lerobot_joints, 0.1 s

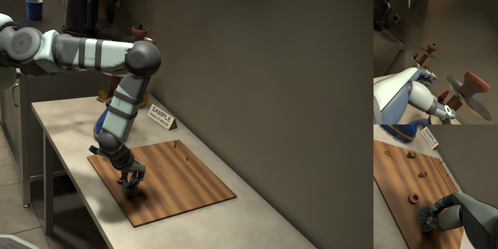R joints 139 71 -63 123 -55 28 -82, 205 -470 40, 0 0 -100, 94 -34 0, 8, tips 13 28 105, 20 48 105, 6 50 106, -8 34 52. L joints 77 16 54 112 -59 42 -36, 451 -139 270, 16 -99 -1, -99 -16 0, 76, tips 12 5 104, 18 -83 105, 3 -84 105, -10 -83 102. Torso joints 726. Base. Camera -751 -937 834, 84 28 -46, 39 -91 15
{"right_j1.pos": 139.0, "right_j2.pos": 71.1, "right_j3.pos": -63.0, "right_j4.pos": 123.0, "right_j5.pos": -54.5, "right_j6.pos": 28.3, "right_j7.pos": -82.2, "right_grip.pos": 10, "right_thumb_x.pos": 13.3, "right_thumb_y.pos": 28.2, "right_thumb_z.pos": 104.7, "right_index_x.pos": 20.2, "right_index_y.pos": 47.5, "right_index_z.pos": 105.4, "right_middle_x.pos": 5.9, "right_middle_y.pos": 50.1, "right_middle_z.pos": 105.6, "right_ring_x.pos": -8.4, "right_ring_y.pos": 33.9, "right_ring_z.pos": 51.5, "left_j1.pos": 76.6, "left_j2.pos": 15.7, "left_j3.pos": 54.0, "left_j4.pos": 111.6, "left_j5.pos": -59.3, "left_j6.pos": 42.5, "left_j7.pos": -36.1, "left_grip.pos": 94, "left_thumb_x.pos": 12.3, "left_thumb_y.pos": 4.8, "left_thumb_z.pos": 104.2, "left_index_x.pos": 17.8, "left_index_y.pos": -83.4, "left_index_z.pos": 105.5, "left_middle_x.pos": 3.0, "left_middle_y.pos": -83.9, "left_middle_z.pos": 105.5, "left_ring_x.pos": -10.0, "left_ring_y.pos": -83.5, "left_ring_z.pos": 102.3, "t1.pos": 725.6, "forward.pos": 0.0, "left.pos": 0.0, "turn_left.pos": 0.0}

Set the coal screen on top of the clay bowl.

{"right_j1.pos": 138.9, "right_j2.pos": 65.3, "right_j3.pos": -66.3, "right_j4.pos": 126.5, "right_j5.pos": -58.4, "right_j6.pos": 26.3, "right_j7.pos": -82.4, "right_grip.pos": 0, "right_thumb_x.pos": 13.8, "right_thumb_y.pos": 39.5, "right_thumb_z.pos": 101.2, "right_index_x.pos": 18.9, "right_index_y.pos": 42.2, "right_index_z.pos": 103.6, "right_middle_x.pos": 5.4, "right_middle_y.pos": 43.3, "right_middle_z.pos": 102.8, "right_ring_x.pos": -8.4, "right_ring_y.pos": 33.9, "right_ring_z.pos": 50.0, "left_j1.pos": 76.6, "left_j2.pos": 15.8, "left_j3.pos": 54.0, "left_j4.pos": 111.6, "left_j5.pos": -59.3, "left_j6.pos": 42.4, "left_j7.pos": -36.1, "left_grip.pos": 94, "left_thumb_x.pos": 12.1, "left_thumb_y.pos": 4.9, "left_thumb_z.pos": 104.2, "left_index_x.pos": 17.8, "left_index_y.pos": -84.0, "left_index_z.pos": 105.6, "left_middle_x.pos": 2.9, "left_middle_y.pos": -83.7, "left_middle_z.pos": 105.5, "left_ring_x.pos": -9.9, "left_ring_y.pos": -83.1, "left_ring_z.pos": 102.2, "t1.pos": 725.7, "forward.pos": 0.0, "left.pos": 0.2, "turn_left.pos": 0.0}
